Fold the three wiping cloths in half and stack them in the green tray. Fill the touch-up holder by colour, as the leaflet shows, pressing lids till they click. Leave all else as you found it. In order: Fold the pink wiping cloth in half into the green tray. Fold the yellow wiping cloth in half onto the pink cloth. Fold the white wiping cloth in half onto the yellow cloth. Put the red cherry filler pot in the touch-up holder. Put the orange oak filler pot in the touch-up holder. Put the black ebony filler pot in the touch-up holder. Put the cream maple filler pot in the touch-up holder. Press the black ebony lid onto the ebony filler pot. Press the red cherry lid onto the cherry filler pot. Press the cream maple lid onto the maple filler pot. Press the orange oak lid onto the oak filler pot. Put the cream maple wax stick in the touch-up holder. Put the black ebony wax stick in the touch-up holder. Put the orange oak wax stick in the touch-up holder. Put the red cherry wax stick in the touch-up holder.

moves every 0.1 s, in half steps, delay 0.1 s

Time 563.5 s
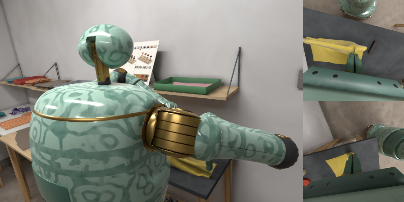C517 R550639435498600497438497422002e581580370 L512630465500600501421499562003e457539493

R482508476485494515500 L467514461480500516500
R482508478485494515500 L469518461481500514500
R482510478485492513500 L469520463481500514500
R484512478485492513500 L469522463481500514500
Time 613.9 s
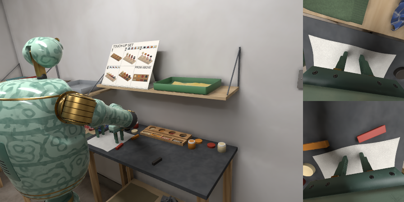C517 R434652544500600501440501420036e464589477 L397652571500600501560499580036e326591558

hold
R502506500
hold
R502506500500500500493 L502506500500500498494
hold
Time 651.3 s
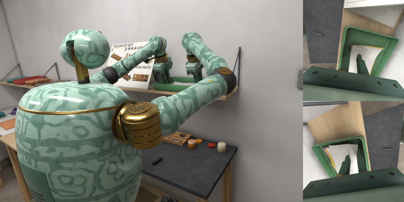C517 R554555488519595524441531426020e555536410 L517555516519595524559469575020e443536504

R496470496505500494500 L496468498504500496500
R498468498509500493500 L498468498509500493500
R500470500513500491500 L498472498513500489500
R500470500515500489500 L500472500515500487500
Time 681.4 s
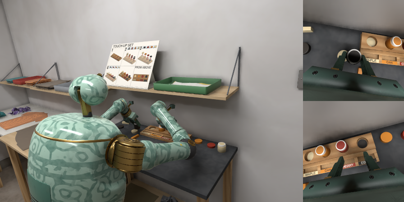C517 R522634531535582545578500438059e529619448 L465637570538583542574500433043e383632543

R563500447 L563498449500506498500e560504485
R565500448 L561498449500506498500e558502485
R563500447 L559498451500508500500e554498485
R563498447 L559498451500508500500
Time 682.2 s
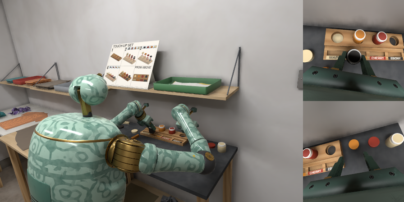C517 R549634510535583544578500438059e542621423 L491637550542583537567500425043e407631537

R567500450 L562496453500508498500
R565500451 L563498451500508498500e555492469
R564500453 L565498451500508498500e555490465
R562500457 L567498452500508500500
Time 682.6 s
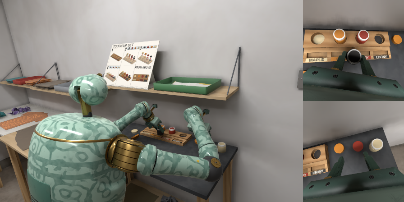C517 R563635500535583544578500438059e545620411 L505637540544583535562500422043e418629532

R560500459 L568498454500508500500
R555504465 L570498458500508498500
R555510473 L569498464500508498500
R547530490500500498500 L566500478502506498500
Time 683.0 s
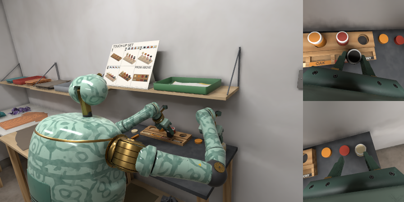C517 R576635492535583544578501438059e546619402 L520637531546583532558500418043e429624525

R540550506e489528507 L559500491
R525550512 L540500500
R513538511 L520498504
R503518506
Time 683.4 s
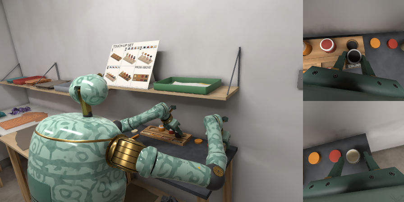C517 R583644493535583544579500438059e545623403 L530638529546583532556501417043e438618519

L500498502
hold
hold
R498498500500500500492 L502496504
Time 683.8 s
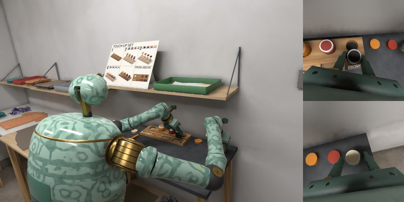C517 R584646494535582544578500438059e544624403 L531638529547582532556500417043e438617519

R496498500500500500473 L507498509
L513498513
R498498500 L517498516
L519498518
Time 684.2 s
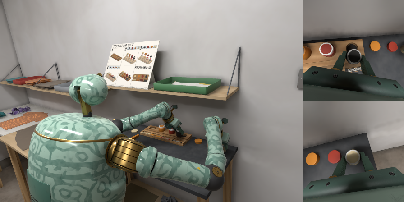C517 R584646494535582544578500438042e544624403 L533638532546583532556500417043e439615518

L519500518
L516502520
L515502517
L511502513
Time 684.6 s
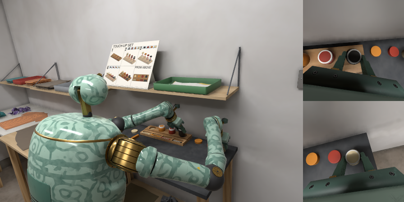C517 R583646494535583544578500438042e544624403 L537638536546583532556500417043e441611516

L507502509
L504500504
hold
hold
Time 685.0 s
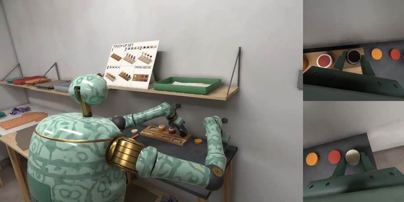C517 R583646494535583544578500438042e544624403 L539639538547582532556500417043e443609515

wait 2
L500500498
L500504498
L498506498
L498508498
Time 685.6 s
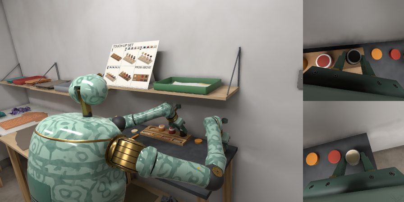C517 R583646494535583544578500438042e544624403 L539640537547582532556500417043e443609515

L498508500
L500508500
L500508500
L498506498
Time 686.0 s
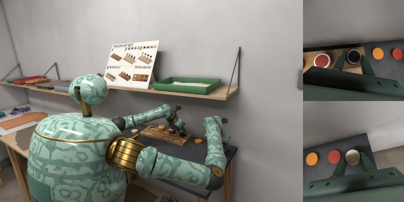C517 R583646494535582544578500438042e544624403 L539642537547583532556500417043e443610515

L498506500
L498504500
L498504500
L500504498
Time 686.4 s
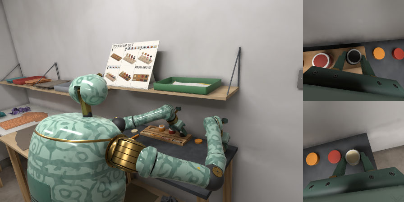C517 R583646494535583544578500438042e544624403 L539643537547582532556500417043e442611515

L500504498
L498498500
hold
L500498500
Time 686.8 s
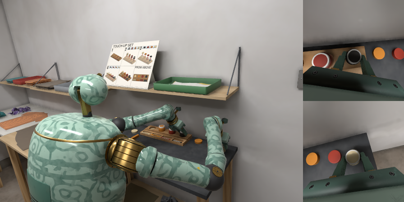C517 R583646494535583544578500438042e544624403 L539643537547582532556500417043e442611515

hold
hold
hold
L498498498500500500517
hold
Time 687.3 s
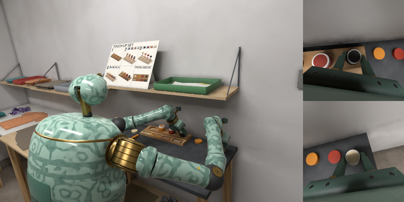C517 R583646494535583544578500438042e544624403 L539643537547583532556500417043e442611515

hold
L500500500
L498498500
R498488500 L492486495
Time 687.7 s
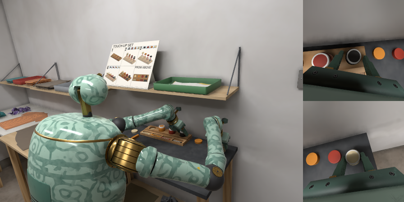C517 R583646494535583544578500438042e544624403 L539644537546583532556500417060e443611515

R498474500 L485472489
R490462501 L468462481498498500500
R480456504 L448462477498496500500
R463464511 L431472484500496500500
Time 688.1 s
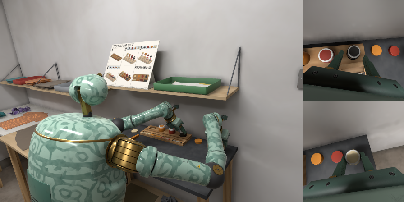C517 R582641494535582544578500438042e545622404 L534637534547583532557500418060e441613517

R450478516500498500500 L424484495500494500500
R438488521 L421494511500492500500
R432494524500496500500 L422498521500492502500
R431498528500496500500 L425500532500492502500
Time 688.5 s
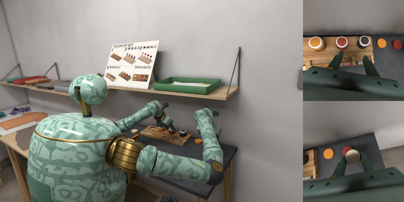C517 R571637498535582545579500439042e545621406 L519635534546582534560500420060e431622524

R431498532500496500500 L428500538500492502500
R433496536500494500500 L430502542498492502500
R432496540500494502500 L430502546498492502500
R430498540500494502500 L430500548500492502500
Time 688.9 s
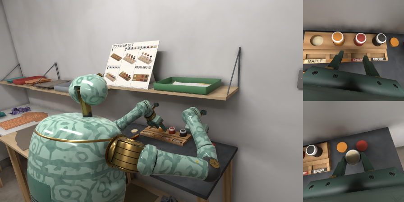C517 R557636505533582546581500442042e544622412 L504635542544582536565499424060e421627531

R430498540500494500500 L430502548500494502500
R430498540500492500500e481510551 L432502546500492500500e446514521
R430496542500492500500 L434502546500492500500e446514519
R432498542500494500500 L434502546500492502500e446508519
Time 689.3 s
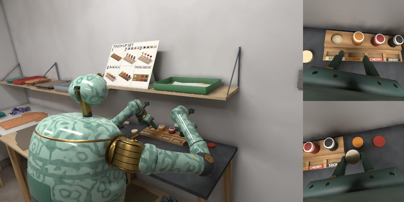C517 R542636513531583547584500446042e541623422 L489635552542582539569500427060e409630537

R432498542500494500500 L434502546498492502503e444506519
R432498544502494500500 L434502546500492500500
R434498542502494500500 L434502546500494500500
R434498542500494500500 L434502546500494502500
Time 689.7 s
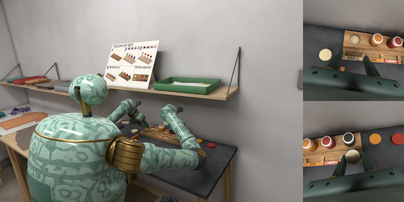C517 R528636523529582549586500449042e537623434 L475636562539582541572500431063e396632540

R434496544500492500500 L434502546500494502500
R436496547500492500500 L436504547e444506503
R436498547500492500500 L435502549500496500500e444506501
R438498547502494500500 L435504549500496500500e444504501
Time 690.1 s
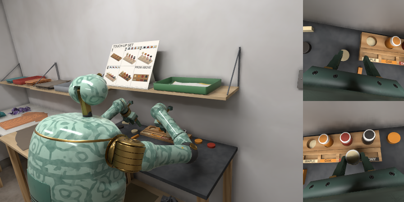C517 R514636532526583550589499454042e530622445 L461636572538583542574500433063e383632543

R440498547502492500500 L435506549500494500500e444502499
R439498549502492502500 L435506549e448500497
R439498549500492500500 L437506549500496500500
R439498549500494500500 L437508549500496500500
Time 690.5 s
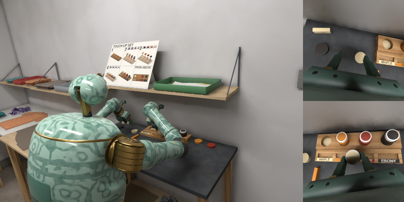C517 R501636543523583551591500459042e522621455 L448638583536582543577500436063e372633542

R441498549502494500500 L437508551500496500500
R447498550502494500500 L439510551
R451498550 L441514551500498500500e467504489
R457498554502496500500 L454526548
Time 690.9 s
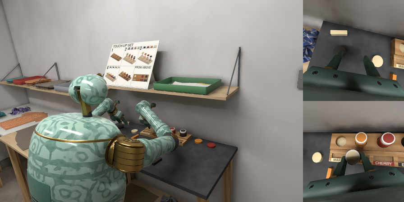C517 R490636553522583552593499462042e512618464 L435640594536583544578499437063e361632541

R463498559 L468536543
R475502550 L485538533
R489500535 L496530520
R498500518 L501516506
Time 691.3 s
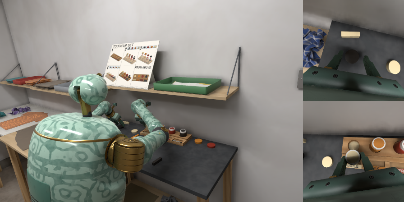C517 R483636565521583552593500464042e501612471 L429647602536583544578499438063e358634539

hold
R500498500500500500500
hold
hold
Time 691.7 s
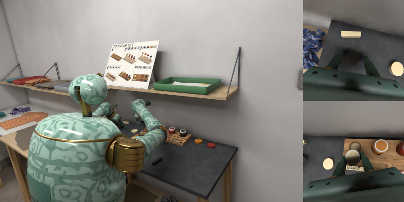C517 R483637566521582553593500464042e499611473 L429649603536582544578499438063e359635538

R504498504
R509498511
R513498517
R516500523
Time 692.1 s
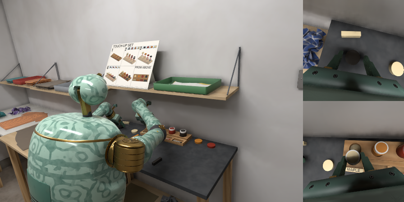C517 R484636568521583553593500464042e498610473 L429649603535582544578499438063e359635538

R518502526
R518504524
R515504517
R509502513
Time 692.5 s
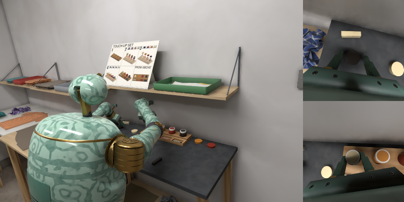C517 R488637574521583552593500464042e494606475 L429649603535582544578500438063e359635538

hold
hold
R500498498
hold
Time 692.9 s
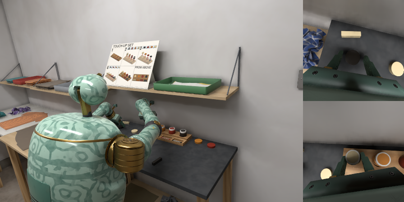C517 R489638575521582553593500463042e493605476 L429649603535582544578499438063e359635538

hold
R500500500
R500502502
R500504500
R500506500
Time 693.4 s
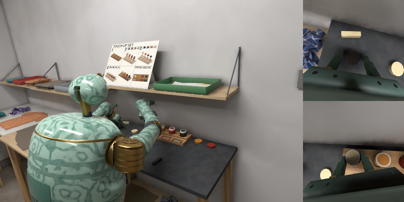C517 R489638575521582553593500464042e492605476 L429649603535582544578499438063e359635538

R500508498
R498508498
R500508498
R500508500
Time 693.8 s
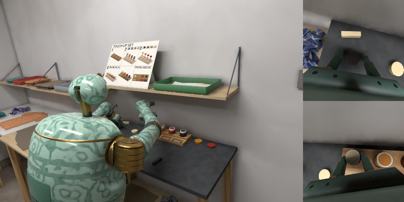C517 R489640575521582553593500464042e492606476 L429649603535582544578499438063e359635538

R500508500
R498506498
R498504498
R500502498
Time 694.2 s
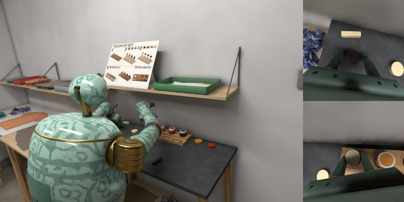C517 R489642575521582553593500464042e492607476 L429649603535582544578499438063e359635538

R500502498
R500504498
R500506498
R500498500
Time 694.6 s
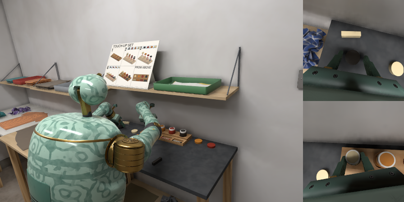C517 R489642575521582553593500464042e492607475 L429649603536582544578499438063e359635538

hold
hold
hold
hold
hold
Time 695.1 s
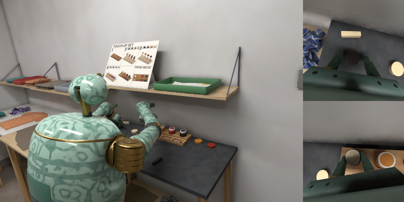C517 R489642575521582553593500464042e492607476 L429649603536582544578499438063e359635538

L500500500
L500502500
L500504500
L500506500
L500506500
